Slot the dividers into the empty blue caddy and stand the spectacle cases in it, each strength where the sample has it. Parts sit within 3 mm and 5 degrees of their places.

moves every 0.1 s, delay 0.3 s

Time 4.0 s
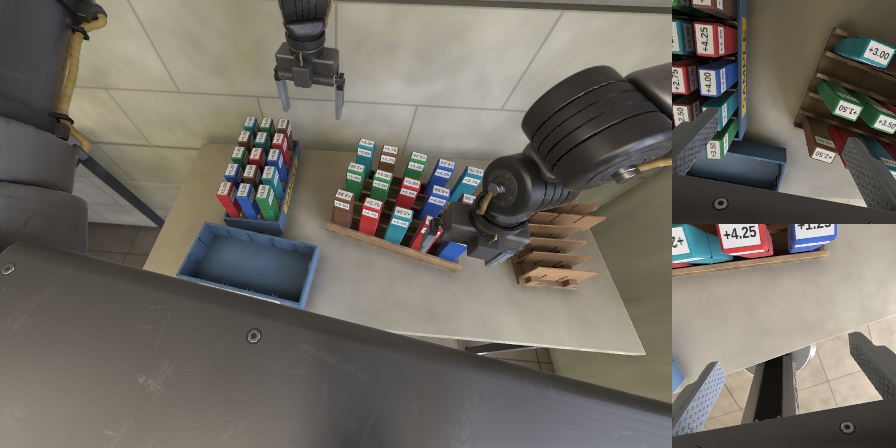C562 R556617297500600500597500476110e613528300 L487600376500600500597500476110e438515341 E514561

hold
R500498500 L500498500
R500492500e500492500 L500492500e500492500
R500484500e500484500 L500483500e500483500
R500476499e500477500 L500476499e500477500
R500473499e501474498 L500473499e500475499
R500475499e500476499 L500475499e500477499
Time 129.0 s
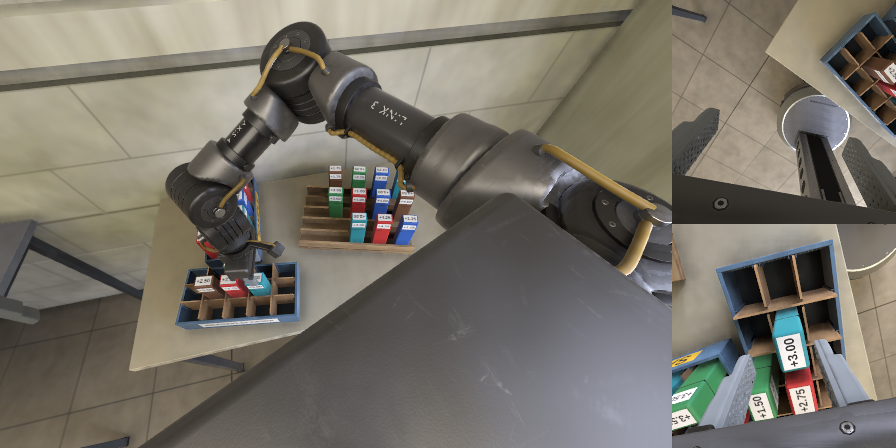C558 R454652314500600500507500400058e493551348 L378601264500600500582500557110e357514209 E465557

R558491530500502499500
R557493529500503499500
R557496529500503499500
R558497529500503500500
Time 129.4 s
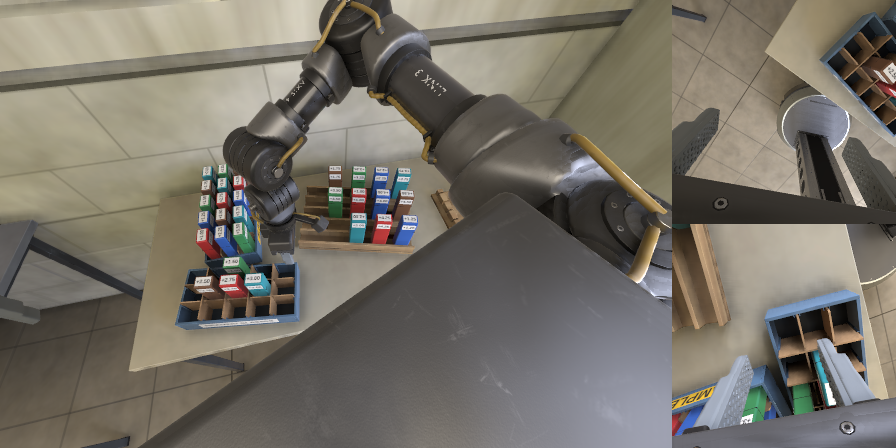C558 R478646326500600500503500400058e516545360 L378601263500600500582500557110e357514209 E465557

R559500530500503500500e571497509
R558502530500503500500e572500503
R557504529500503499500e577511498
R557506529500503499500
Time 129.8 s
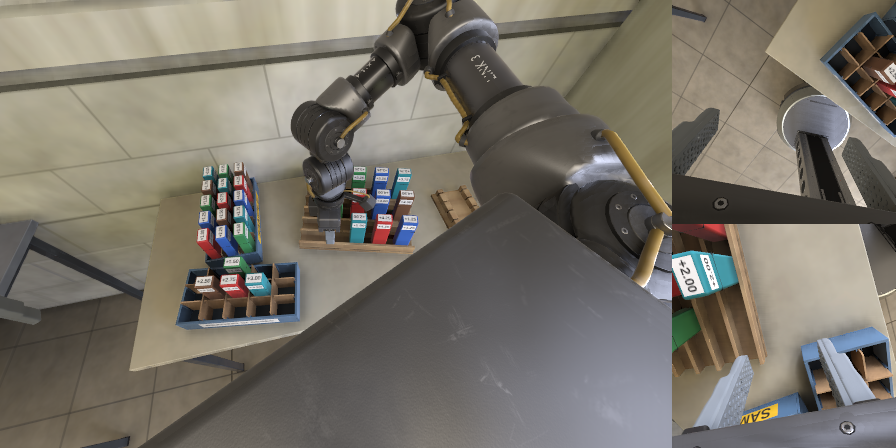C558 R503645339500600500499500400058e546543367 L378601263500600500582500557110e357514209 E465557

R553511527
R546515524500502500500
R533518517e539517488
R518517509e520517492
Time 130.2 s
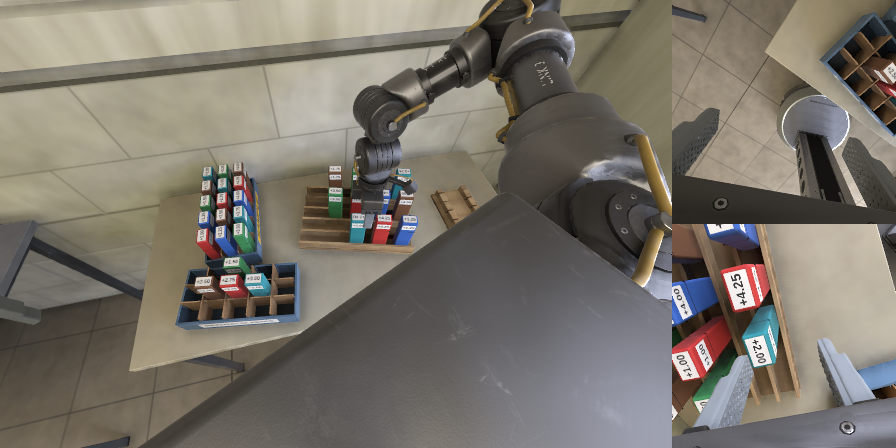C558 R529649352500600500495500400058e576548364 L378601263500600500582500557110e357514209 E465557

R507510504
R501503501
hold
hold
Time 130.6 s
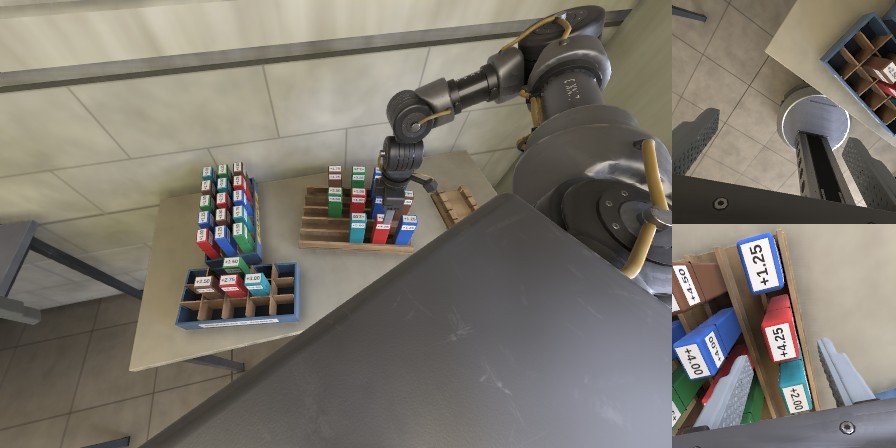C558 R536655356500600500494500400058e588554360 L378601263500600500582500557110e356514209 E465557

R499507500
R499516501500500500485
R499522501
R499523501
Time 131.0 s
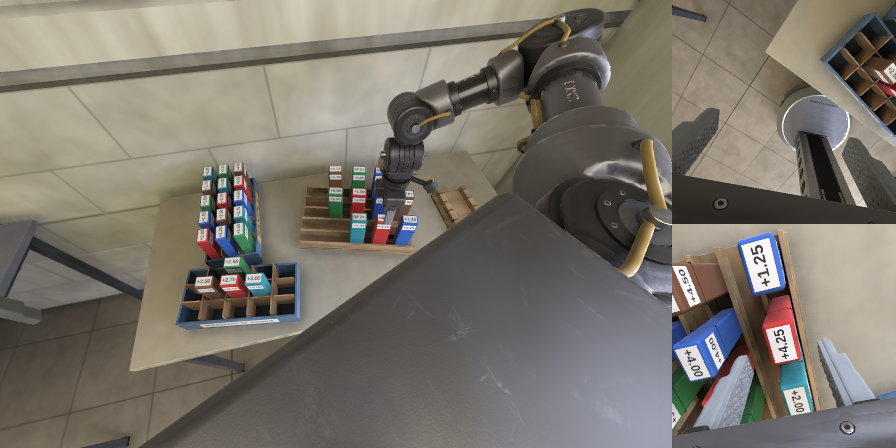C558 R536657356500600500494500400058e587554360 L378601264500600500582500557110e357514209 E465557

R500520500
R500514499
R500507499
R500502500
